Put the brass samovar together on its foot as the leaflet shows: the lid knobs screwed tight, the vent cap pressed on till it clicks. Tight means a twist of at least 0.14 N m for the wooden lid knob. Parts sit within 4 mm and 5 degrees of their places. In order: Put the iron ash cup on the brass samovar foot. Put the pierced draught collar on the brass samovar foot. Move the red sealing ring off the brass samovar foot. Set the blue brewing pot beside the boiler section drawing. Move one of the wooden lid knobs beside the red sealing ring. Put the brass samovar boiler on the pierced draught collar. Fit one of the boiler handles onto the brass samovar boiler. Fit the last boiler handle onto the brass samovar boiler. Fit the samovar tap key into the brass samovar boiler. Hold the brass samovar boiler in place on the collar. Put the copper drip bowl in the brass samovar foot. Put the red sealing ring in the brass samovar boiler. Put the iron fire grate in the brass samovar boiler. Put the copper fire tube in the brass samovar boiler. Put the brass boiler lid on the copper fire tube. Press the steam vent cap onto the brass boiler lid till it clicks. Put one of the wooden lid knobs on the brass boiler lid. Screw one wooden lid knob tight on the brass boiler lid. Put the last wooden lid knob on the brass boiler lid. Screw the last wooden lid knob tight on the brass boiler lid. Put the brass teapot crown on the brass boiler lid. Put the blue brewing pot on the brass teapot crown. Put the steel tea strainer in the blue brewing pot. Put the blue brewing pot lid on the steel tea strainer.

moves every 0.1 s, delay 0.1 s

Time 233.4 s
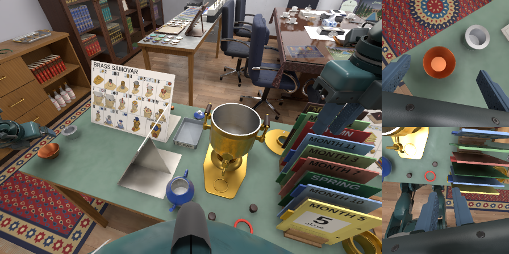C546 R565563306500600500600500502022e626529270 L355624351472581551588500548102e370549255 E500545

L499522499
L498527499
L498524498
L499516498
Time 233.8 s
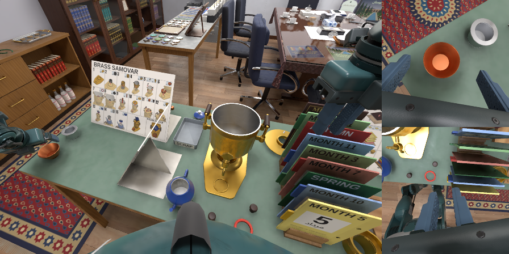C546 R565563306500600500600500502022e626529270 L355632351472581551588500548102e371552257 E500545

L500508499
hold
hold
hold
